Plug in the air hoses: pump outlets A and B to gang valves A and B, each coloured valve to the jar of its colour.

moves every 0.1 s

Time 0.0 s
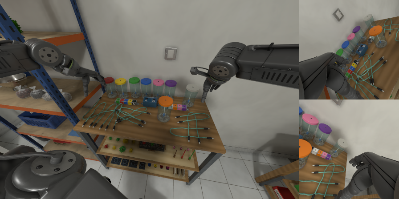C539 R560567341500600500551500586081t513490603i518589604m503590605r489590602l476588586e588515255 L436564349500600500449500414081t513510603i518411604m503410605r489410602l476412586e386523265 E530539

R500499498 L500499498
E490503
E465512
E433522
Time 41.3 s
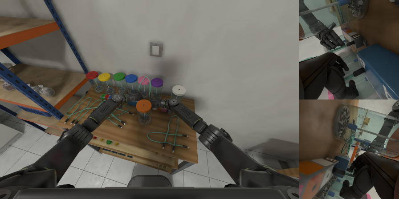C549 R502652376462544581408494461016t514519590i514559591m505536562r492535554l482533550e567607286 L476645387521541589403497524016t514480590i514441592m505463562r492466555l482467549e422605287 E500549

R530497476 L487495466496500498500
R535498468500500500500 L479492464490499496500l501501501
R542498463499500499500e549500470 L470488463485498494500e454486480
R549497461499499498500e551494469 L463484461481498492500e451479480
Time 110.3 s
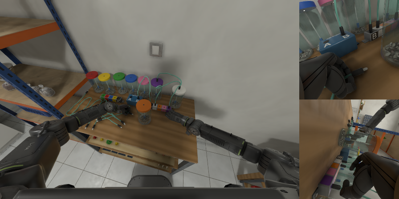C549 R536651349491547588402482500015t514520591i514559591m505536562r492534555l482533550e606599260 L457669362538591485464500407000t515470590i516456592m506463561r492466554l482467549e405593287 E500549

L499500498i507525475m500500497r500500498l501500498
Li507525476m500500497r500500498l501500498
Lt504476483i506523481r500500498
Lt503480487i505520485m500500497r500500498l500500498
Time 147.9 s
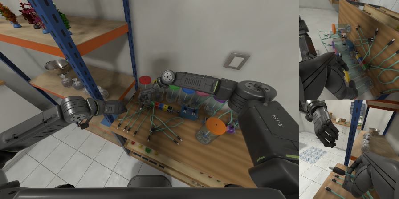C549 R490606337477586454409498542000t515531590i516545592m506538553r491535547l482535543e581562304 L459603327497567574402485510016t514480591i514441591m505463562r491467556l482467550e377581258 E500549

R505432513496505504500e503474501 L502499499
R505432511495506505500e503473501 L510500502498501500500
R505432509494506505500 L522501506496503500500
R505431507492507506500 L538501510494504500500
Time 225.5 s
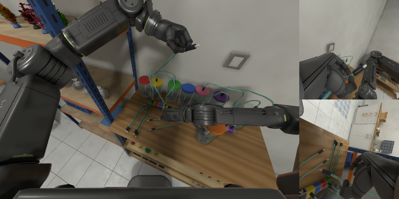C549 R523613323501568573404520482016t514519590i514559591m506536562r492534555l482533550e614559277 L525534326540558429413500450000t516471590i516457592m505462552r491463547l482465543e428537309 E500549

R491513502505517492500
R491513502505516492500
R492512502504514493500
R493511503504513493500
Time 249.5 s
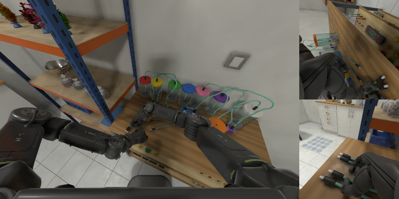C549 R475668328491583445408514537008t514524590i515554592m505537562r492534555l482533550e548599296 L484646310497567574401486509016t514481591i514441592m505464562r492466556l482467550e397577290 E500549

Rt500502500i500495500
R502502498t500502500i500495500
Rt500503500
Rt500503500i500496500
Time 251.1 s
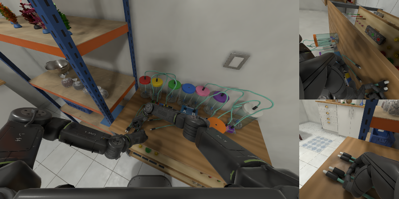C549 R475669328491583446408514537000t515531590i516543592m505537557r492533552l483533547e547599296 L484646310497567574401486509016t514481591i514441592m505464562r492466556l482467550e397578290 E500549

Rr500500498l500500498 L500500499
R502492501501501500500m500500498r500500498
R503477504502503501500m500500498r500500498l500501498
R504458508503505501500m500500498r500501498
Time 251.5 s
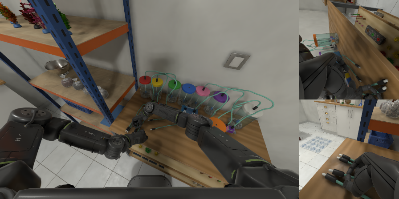C549 R475665329490584447409513539000t515533590i516544593m505537555r492533549l482533545e550599296 L484646310497567574401486509016t514481591i514441592m505464562r492466556l482467550e397577290 E500549

R505444510504507502500t505525479i507474474m500501498l500501498e537476515
R507435511505509502500t505526476i507473470r500501499
R507432510507512503500l500501499
R507432509508514504500t505527476r499501499
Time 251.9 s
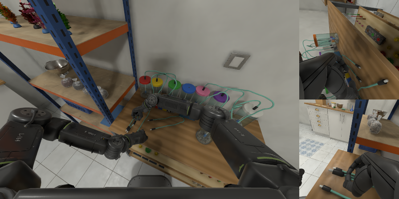C549 R477643333482587455414508550000t515533590i516545593m505538553r492534548l482535543e563589301 L484646310497567574401486509016t514481591i514441592m505464562r492466556l482467550e397577290 E500549

R507432508509516505500
R507432507510518505500r500501499
R506433506511519506500i508472470r500501499
R505435504512519506500e527472500
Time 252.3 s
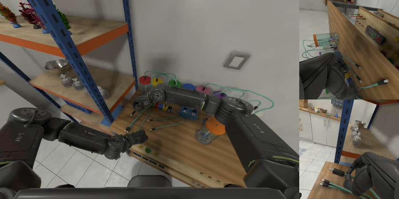C549 R478623337471591469424498565000t515534591i516545593m505538553r492535547l482535543e576579302 L484646310497567574401486509016t514481591i514441592m505464562r492466556l482467550e397577290 E500549

R505436503512519507500e522476499
R505438503512519508500e518481498
R505439502511519508500
R504439501511519509500
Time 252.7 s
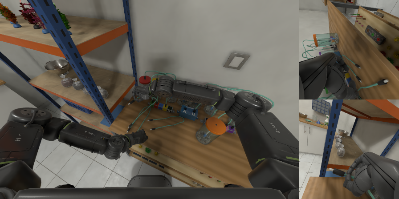C549 R480599339458590493444480581000t514534591i516545593m505538553r491536547l482535543e583572301 L484646310497567574401486509016t514481591i514441592m505464562r492466556l482467550e397577290 E500549

R504436501511518510500
R504435501509516511500
R504434501507513512500
R504434501502508513500e501481503 L502494503499500501500
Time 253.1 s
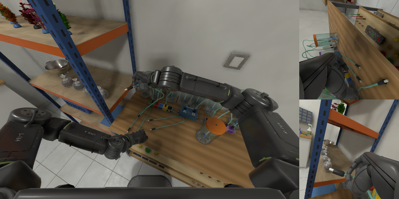C549 R480580340448585510461467586000t514534591i516545593m505538553r491536547l482535543e585569301 L484646310497567574401486509016t514481591i514441592m505464562r492466556l482467550e397577290 E500549

R503435502496503513500e504476503 L504485509498501502500
R503442503490497513500 L507474518496501504500
R503450504485492512500 L510464525495502505500
R502458504483489510500 L512456529496502506500e517448524
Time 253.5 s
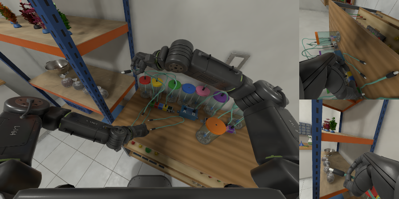C549 R481557342435576499465471589000t514534591i516545593m505538553r491536547l482535543e586561302 L486637317495570571402482512016t514481591i514441592m505464562r492466556l482467550e399569295 E500549

R501464504482488509500 L512451530499502505500e517445520
R500470503482487507500e496493503 L511449527502501504500e515447515
R500475503481487506500e486495507 L510448524506501503500
R499478503481486505500t505524478i507473472 L508451520508500502500
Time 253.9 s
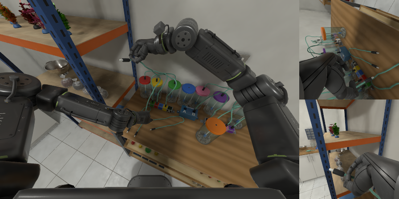C549 R481548342431568476455485588000t514534591i516545593m505538553r491536547l482535543e583557304 L489622325494568573404477513016t514481591i514441592m505464562r492466556l482467550e404551300 E500549

R499479503481487505500t504521483i506475478m500501499r500501499l500501499 L506455516510500502500
R499475506485489504500t503517487i505478482m500501498 L504464514509499501500
R499469509490493503500t502513491i504482487 L502473513507499500500
R499470507t502514490i504482486 L501483510505500500500
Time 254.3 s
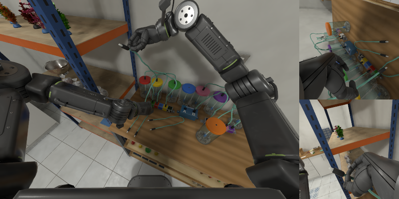C549 R481538345433558454443500582000t514532591i516544593m505539551r492537546l481536542e576554307 L491608331492560580404475510016t514481591i514441592m505464562r492466556l482467550e405542300 E500549

R498478500m500499501 L501491506503500500500
R499488496t503518487i505480483l500499501
Rt503521485i505479480r500500501
Rt504523482i506477477
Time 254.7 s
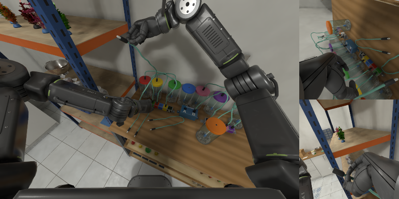C549 R480534344433557453443500582000t515532591i516544593m505538552r492537547l481535543e574551308 L491606333492559581404474509016t514481591i514441592m505464562r492466556l482467550e406541300 E500549

Rt505525479i507475474
Rt505525480i507476475
R500499498t503521485i505478480m500501499r500500499l500501499
Rt503517489i505482485
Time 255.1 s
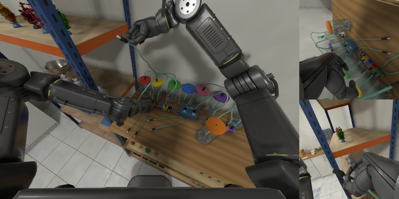C549 R480534344433557453443500582000t515532591i516544593m505538552r492536547l481536542e574551307 L491606333492559581404474509016t514481591i514441592m505464562r492466556l482467550e406541300 E500549

Rt502515490i504483486 L500500498
R500499498m500500501l501500500
R500499498 L500500498
hold
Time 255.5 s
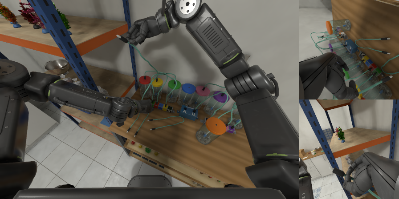C549 R480534344433557453443500582000t514532591i516544593m505538552r492536546l482536542e574551307 L491606333492559581404474509016t514481591i514441592m505464562r492466556l482467550e405542300 E500549

hold
Rr500500501
hold
hold
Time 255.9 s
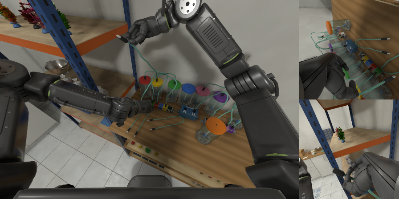C549 R480534344433557453443500582000t514532591i516544593m505538552r492536547l482536542e574551307 L491606333492559581404474509016t514481591i514441592m505464562r492466556l482467550e405542300 E500549

hold
hold
hold
hold
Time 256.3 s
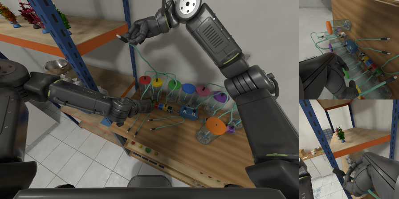C549 R480534344433557453443500582000t514532591i516544593m505538552r492536547l482536542e574551307 L491606333492559581404474509016t514481591i514441592m505464562r492466556l482467550e405542300 E500549

hold
hold
hold
hold
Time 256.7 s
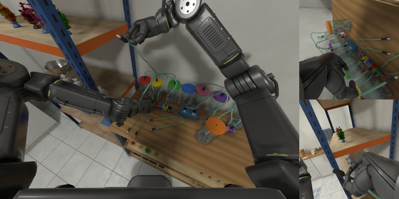C549 R480534344433557453443500582000t514532591i516544593m505538552r492536547l482536542e574551307 L491606333492559581404474509016t514481591i514441592m505464562r492466556l482467550e405542300 E500549

hold
hold
hold
L495506501
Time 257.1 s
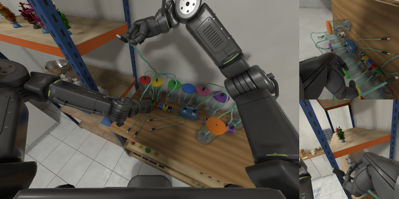C549 R480534344433557453443500582000t514532591i516544593m505538552r492536547l482536542e574551307 L491606333492559581404474509016t514481591i514441592m505464562r492466556l482467550e405542300 E500549

L490514503500500501500
L484524507500500502500
L480530510501500502500
L480531512501500502500e491516496
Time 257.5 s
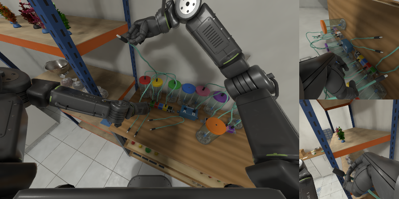C549 R480534344433557453443500582000t514532591i516544593m505538552r492536547l482536542e574551307 L486615336491558581404473509016t514481591i514441592m505464562r492466556l482467550e402546299 E500549

L482528514501500502500e494514497
L487521514
L491515512
L496508507
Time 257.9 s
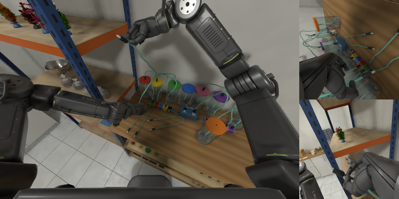C549 R480534344433557453443500582000t514532591i516544593m505538552r492536547l482536542e574551307 L481622341490558581405471509016t514481591i514441592m505464562r492466556l482467550e401551298 E500549

L498504503
hold
L500499499
hold
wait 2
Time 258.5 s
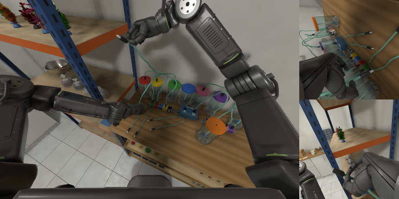C549 R480534344433557453443500582000t514532591i516544593m505538552r492536547l482536542e574551307 L481623341490558581405471509016t514481591i514441592m505464562r492466556l482467550e400551298 E500549

R500499498498500502500
R501499498496500505500
R501500498493500509500
R501500498491500513500
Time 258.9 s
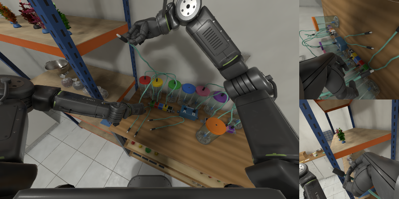C549 R480534344430552451443500582000t514532591i516544593m505538552r492536547l482536542e574553307 L481623341490558581405471509016t514481591i514441592m505464562r492466556l482467550e401551298 E500549

R501500499490500515500
R501500499490500515500
R501500499491500513500
R500500498492500512500
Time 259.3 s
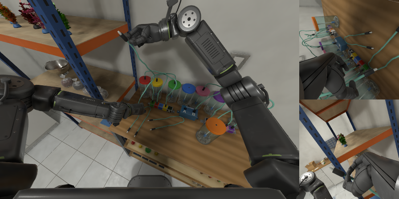C549 R480533344423533446443500582000t514532591i516544593m505538552r492536547l482536542e575561307 L481623341490558581405471509016t514481591i514441592m505464562r492466556l482467550e400551298 E500549

R500500498493500510500
R500500498495500508500
hold
hold
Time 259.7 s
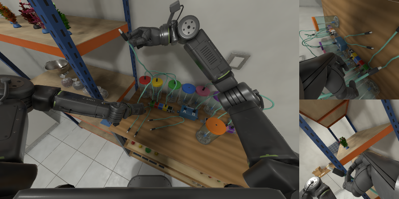C549 R480533344420522445443500582000t514532591i516544593m505538552r492536547l482536542e575566306 L481623341490558581405471509016t514481591i514441592m505464562r492466556l482467550e400551298 E500549

hold
R500500498499500500500
hold
hold
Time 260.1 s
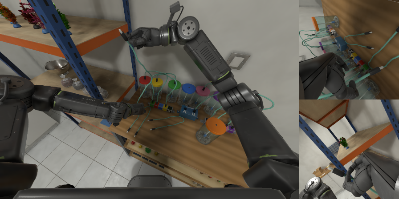C549 R480533344420521444443500582000t514532591i516544593m505538552r492536547l482536542e575566306 L481623341490558581405471509016t514481591i514441592m505464562r492466556l482467550e400551298 E500549

hold
hold
hold
hold
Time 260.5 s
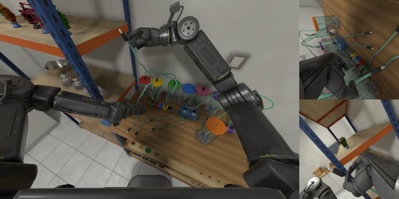C549 R480533344420521444443501582000t514532591i516544593m505538552r492536547l482536542e575566306 L481623341490558581405471509016t514481591i514441592m505464562r492466556l482467550e400551298 E500549

hold
hold
hold
hold
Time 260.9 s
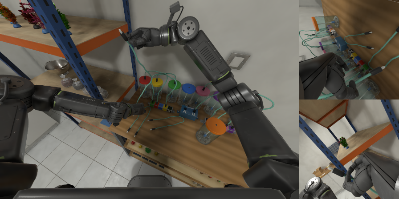C549 R480533344420521444443501582000t514532591i516544593m505538552r492536547l482536542e575566306 L481623341490558581405471509016t514481591i514441592m505464562r492466556l482467550e400551298 E500549

hold
L490506490498500500500
L481511482497499499500
L481510482
hold
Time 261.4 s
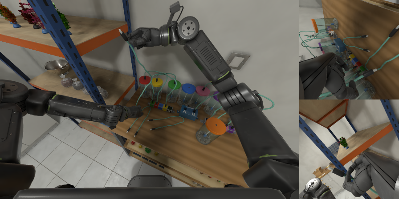C549 R480533344420521444443501582000t514532591i516544593m505538552r492536547l482536542e575566306 L476625337490560580404472509016t514481591i514441592m505464562r492466556l482467550e396553294 E500549

L496502495499500500500
hold
hold
hold
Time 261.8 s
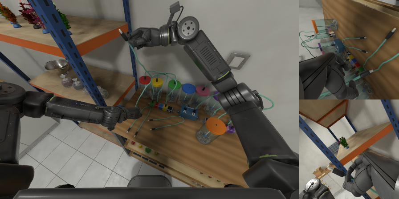C549 R480533344420521444443501582000t514532591i516544593m505538552r492536547l482536542e575566306 L475626336490560579404472509016t514481591i514441592m505464562r492466556l482467550e395553293 E500549

hold
L497510506t500497500i500503500
L495519513500500501500t501495500i501505500
L496519518i501505500
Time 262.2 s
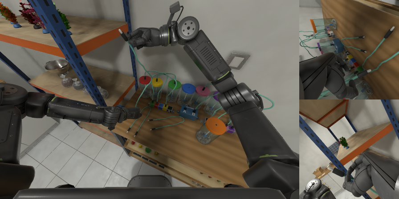C549 R480533344420521444443501582000t514532591i516544593m505538552r492536547l482536542e575566306 L474629338490560579404472509012t514478591i514443592m505464562r492466556l482467550e396555294 E500549

L498513517i500505500
R501499499 L500505512t500498499i500505500
Li501505500
Lt500498500i501505500
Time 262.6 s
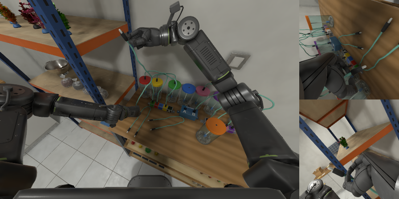C549 R480533344420521444443501582000t514532591i516544593m505538552r492536547l482536542e575566306 L474632343490560579405472510006t515475590i515449592m505464562r492466556l482467550e397556295 E500549

Lt500497500i501505500
Lt500497500i500505500
Lt499497500i500505500
Lt500496500i501505499
